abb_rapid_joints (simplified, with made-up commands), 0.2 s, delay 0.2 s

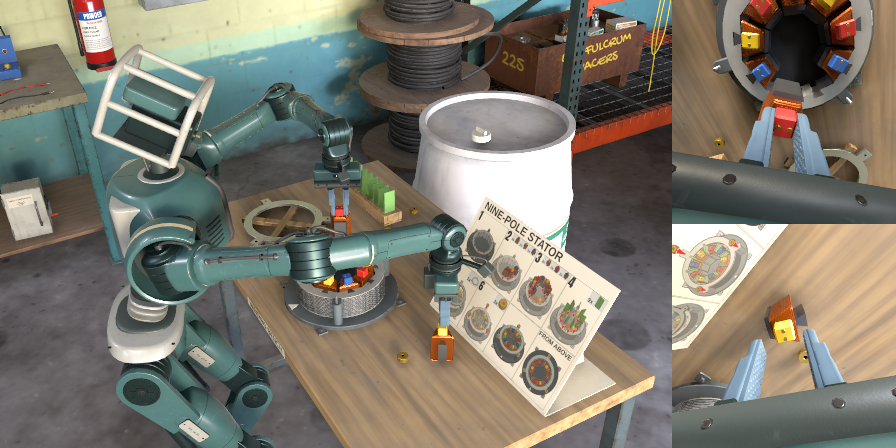R joints 106 26 -121 56 -65 80 -144, 607 -251 123, 0 -1 -100, -22 -98 1, 39. L joints 108 29 -92 102 107 -94 -26, 425 83 212, 1 0 -100, -99 16 -1, 20. Torso joints 381. Base. Camera 279 -1450 1130, 7 85 -53, 99 -12 -5
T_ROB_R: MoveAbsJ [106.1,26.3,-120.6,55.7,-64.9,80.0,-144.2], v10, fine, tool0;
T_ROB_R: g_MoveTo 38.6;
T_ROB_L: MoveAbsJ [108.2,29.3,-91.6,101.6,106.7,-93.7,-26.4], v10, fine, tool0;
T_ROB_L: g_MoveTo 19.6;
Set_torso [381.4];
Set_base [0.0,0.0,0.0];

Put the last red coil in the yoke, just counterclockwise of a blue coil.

T_ROB_R: MoveAbsJ [106.3,26.4,-120.6,55.9,-64.9,80.0,-144.2], v10, fine, tool0;
T_ROB_L: MoveAbsJ [103.5,29.8,-95.5,104.7,101.7,-88.1,-26.0], v100, fine, tool0;
T_ROB_L: g_MoveTo 0.0;
Set_torso [380.6];
